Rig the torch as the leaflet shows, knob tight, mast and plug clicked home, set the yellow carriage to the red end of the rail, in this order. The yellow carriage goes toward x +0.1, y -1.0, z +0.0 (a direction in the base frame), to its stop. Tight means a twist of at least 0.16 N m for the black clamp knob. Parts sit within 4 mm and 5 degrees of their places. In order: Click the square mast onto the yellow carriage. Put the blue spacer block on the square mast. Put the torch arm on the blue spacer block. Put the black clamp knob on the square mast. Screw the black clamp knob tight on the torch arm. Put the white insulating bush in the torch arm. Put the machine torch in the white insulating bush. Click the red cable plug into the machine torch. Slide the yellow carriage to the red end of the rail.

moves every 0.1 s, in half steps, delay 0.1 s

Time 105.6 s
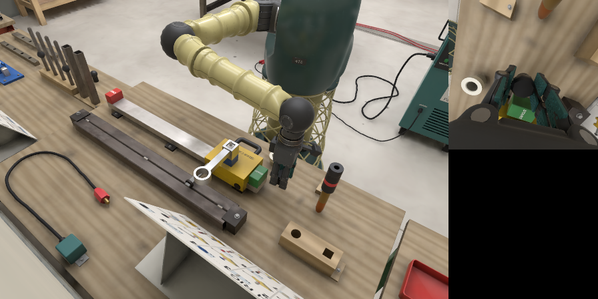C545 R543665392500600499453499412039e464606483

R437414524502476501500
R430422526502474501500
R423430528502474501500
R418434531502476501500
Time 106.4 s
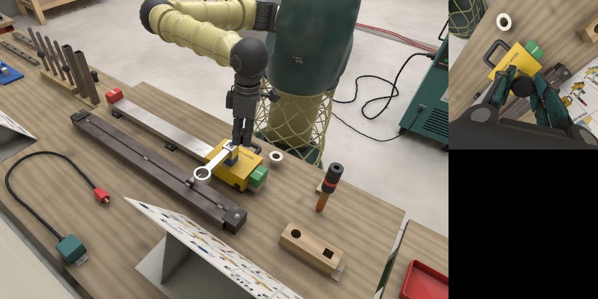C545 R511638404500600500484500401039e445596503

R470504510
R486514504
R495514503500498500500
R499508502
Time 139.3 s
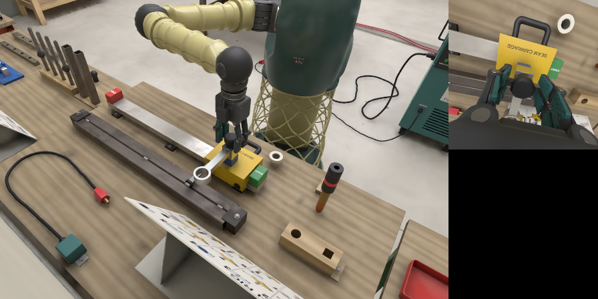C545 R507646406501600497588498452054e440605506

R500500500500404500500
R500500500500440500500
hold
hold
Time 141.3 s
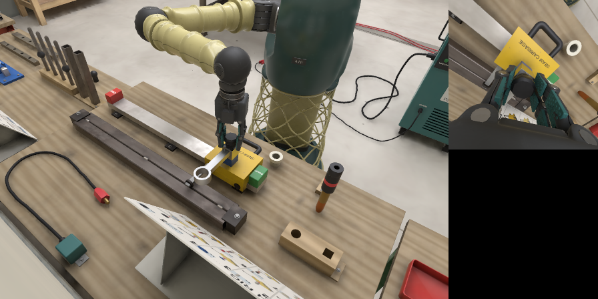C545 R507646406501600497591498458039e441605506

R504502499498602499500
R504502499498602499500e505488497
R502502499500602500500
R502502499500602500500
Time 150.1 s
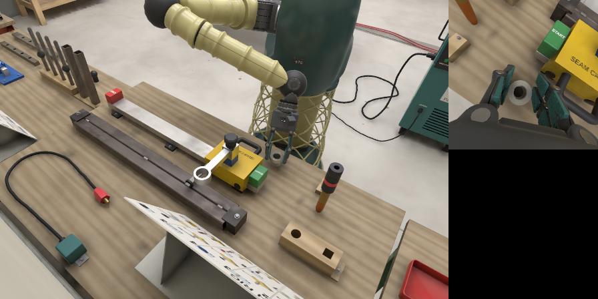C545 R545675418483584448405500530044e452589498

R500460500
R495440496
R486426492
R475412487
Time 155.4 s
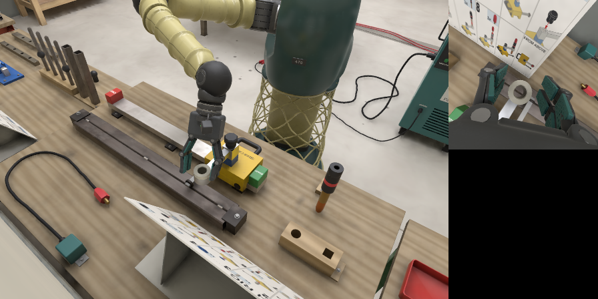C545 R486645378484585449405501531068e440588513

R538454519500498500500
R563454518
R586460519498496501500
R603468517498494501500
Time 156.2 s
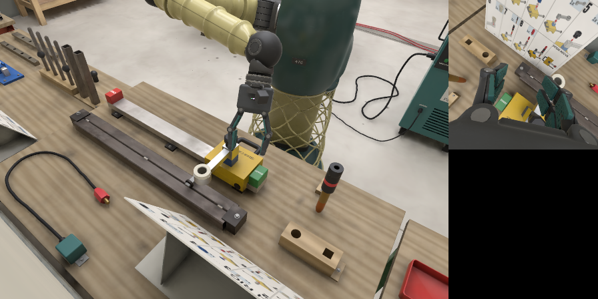C545 R522630385487583446403501524068e451576507

R613484512498492501500e550476462
R614486510498492501500e553478461
R612490509498492501500
R612492507498492499500
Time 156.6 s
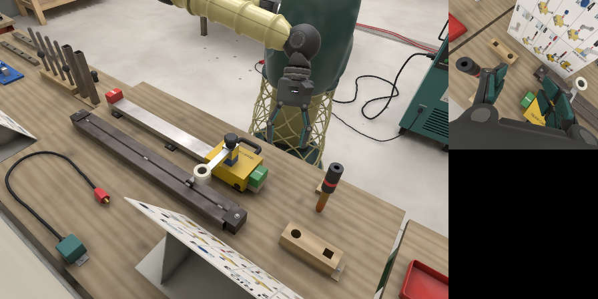C545 R546627387489582444402500519068e463571498

R613496505498492499500
R606504499
R590512492498496499500
R568518486498496499500
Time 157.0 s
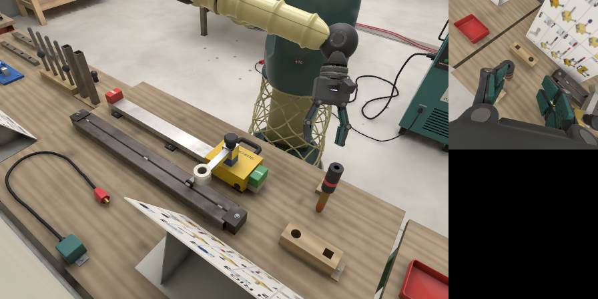C545 R569628386491581442401500515068e477568489

R540522484
R518522487e514518481
R505516489
R500510492
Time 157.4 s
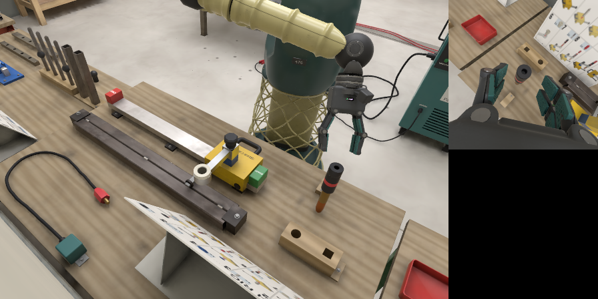C545 R574632383492581442401500514068e481571485

hold
hold
hold
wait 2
R498518487500500500496
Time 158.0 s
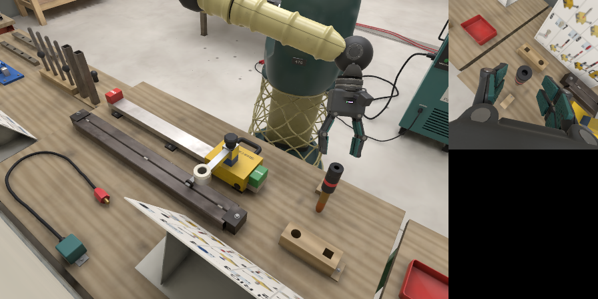C545 R574632383492581442401500514068e481571485

R495538474
R496552463
R496554462
R497544468
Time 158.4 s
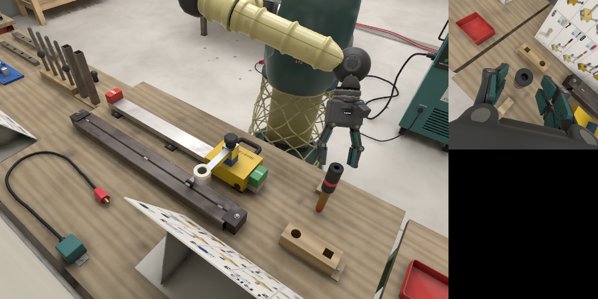C545 R573641377492581442401500514064e483577481

R496532476
R498520487
R500512494
R501504496
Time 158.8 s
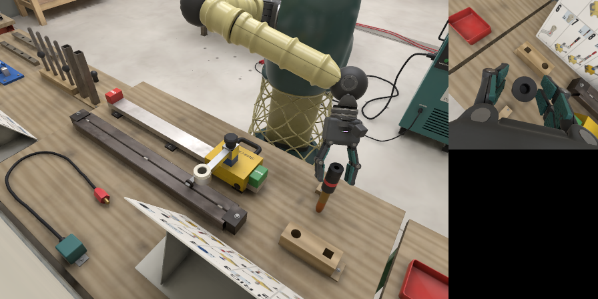C545 R573647372492581442401500514064e484580479

hold
hold
hold
R500500500500498500460
hold
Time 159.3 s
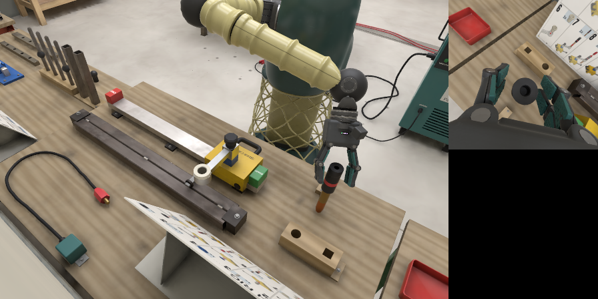C545 R573648372492581442401500514064e484580479

hold
hold
hold
hold
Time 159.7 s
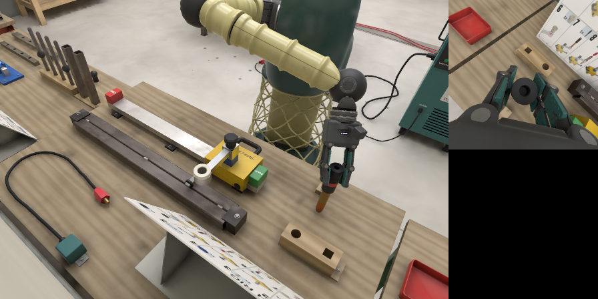C545 R573648372493581442401500513035e484580479

R502488501
R502470501500502500500
R496448501
R486430504
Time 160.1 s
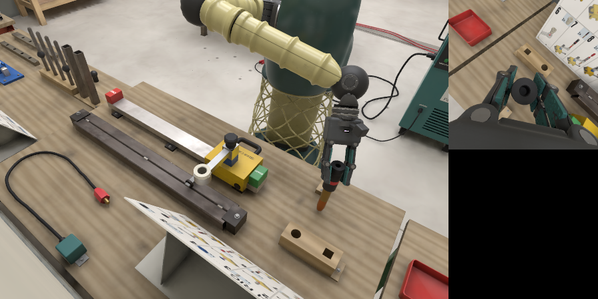C545 R572642372492581442401500514035e484578480

R465424505
R441420504
R424420505e449482541
R415426507
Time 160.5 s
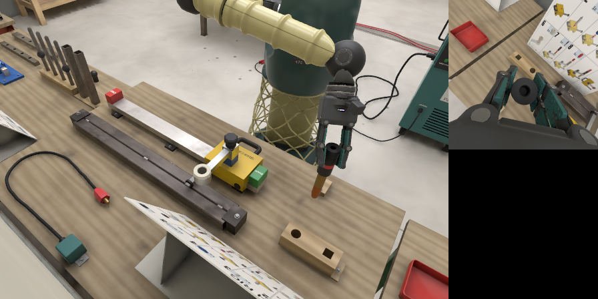C545 R561626373492581442401500514035e477572487

R409432505
R405438504
R401446505502500501500
R398450506
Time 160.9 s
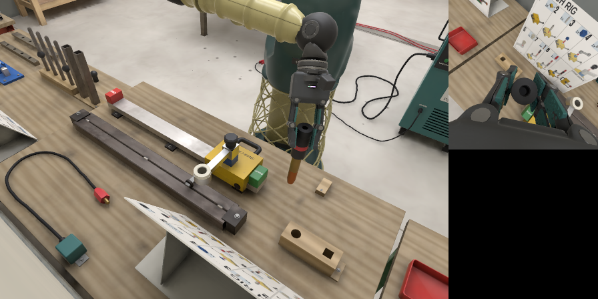C545 R541613374493581442401500513035e465570497

R396452506
R398458508
R396464508501500498500e450512542
R392466506e454514539
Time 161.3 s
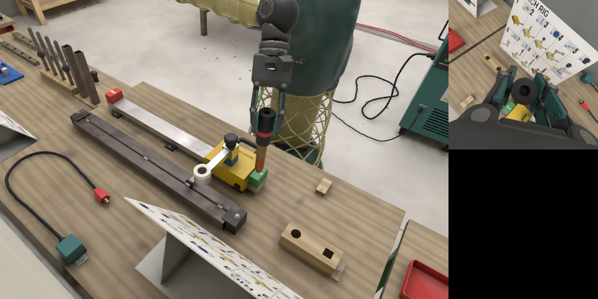C545 R518604375493582443401501513035e455570507

R390472506e455514541
R394478507e460514538
R403488505
R418500503
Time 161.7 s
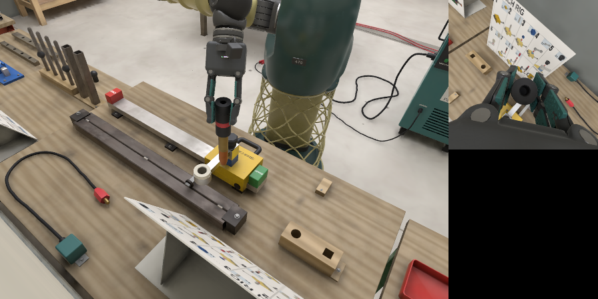C545 R495600377494582443401501513035e446574515

R441512504
R468518503
R487518502
R498514501
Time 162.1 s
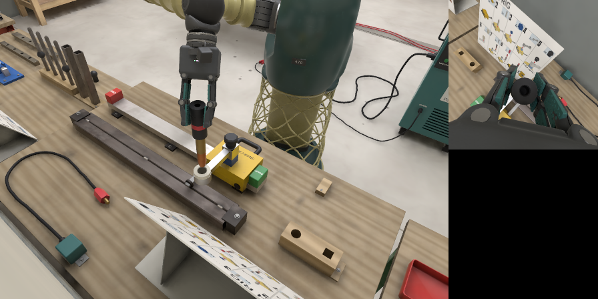C545 R486604377494582443401501513035e442577518

R502508501502500501500
hold
hold
hold
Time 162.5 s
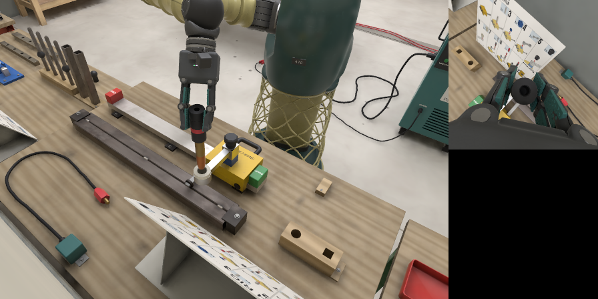C545 R486606377493582443401501513035e442577518

R502502501
R502508499
R501512498
R502514501
R501518502
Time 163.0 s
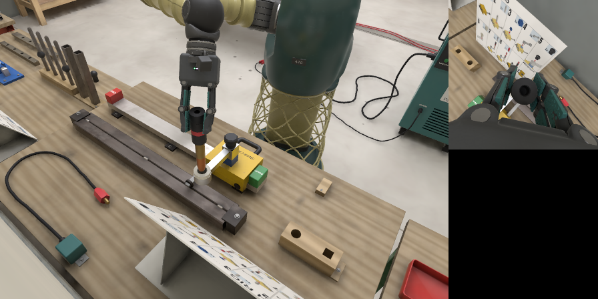C545 R486608377493582443401501513035e441578518

R501524502
R501532502
R501538502
R501544502
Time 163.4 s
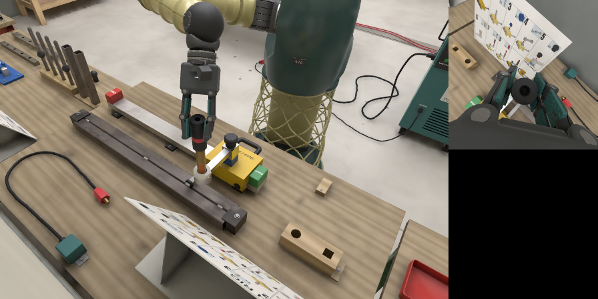C545 R486615377493582443401501513035e440581518

R503552503e487528501
R503558503
R502558501
R503550503
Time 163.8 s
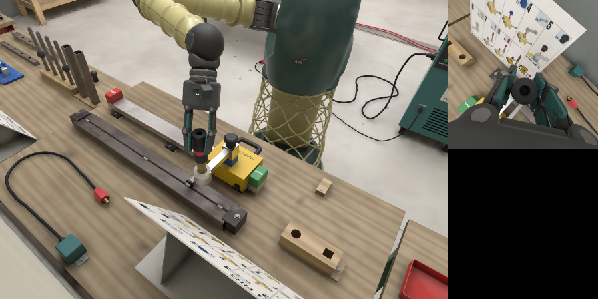C545 R486627377493582443401501513035e438587518

R503540503
R501524502
R501514502500500500500
R502504501
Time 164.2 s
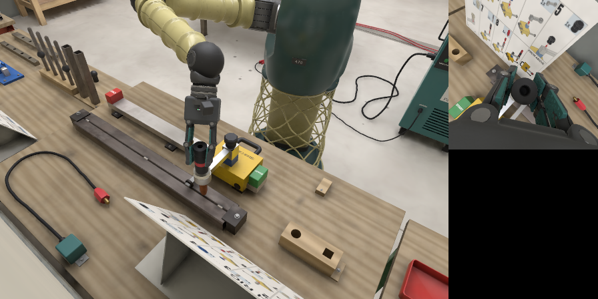C545 R486635377493582443401501513035e437589518

hold
hold
R502502501500500500525
hold
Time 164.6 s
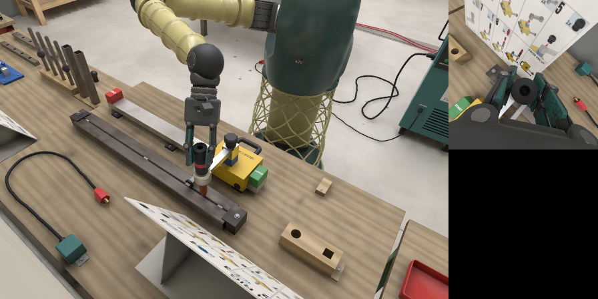C545 R486636377493582443401501513035e437589518

hold
hold
hold
hold
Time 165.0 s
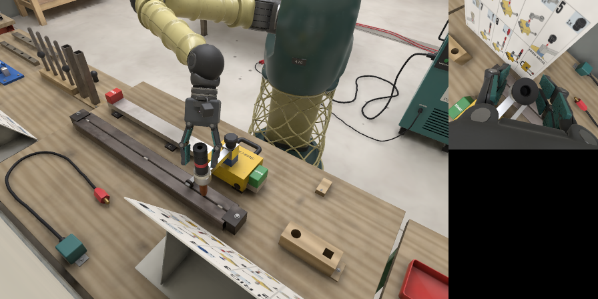C545 R486636377493582443401501513060e437589518

R501488504
R501468513
R497444526498496499500
R492426535498492499500
R480424540498490499500
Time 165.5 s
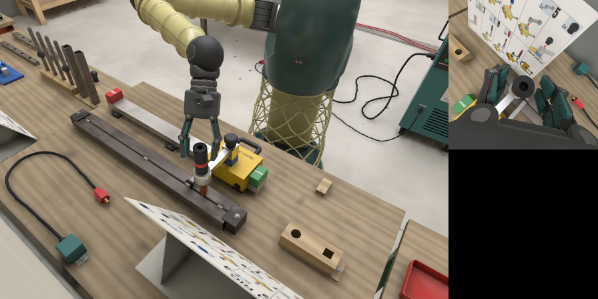C545 R486628381495581442401501511060e435585523

R468436539498488499500
R452452538498486499500e469510551
R433470537498484499500
R415490534498482499500
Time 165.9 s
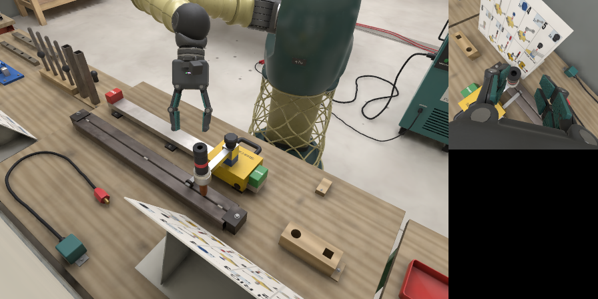C545 R477615390500580441400502502060e429586534

R406506531496480499500
R402520528496476499500
R400528523496474499500
R401536519494474498500
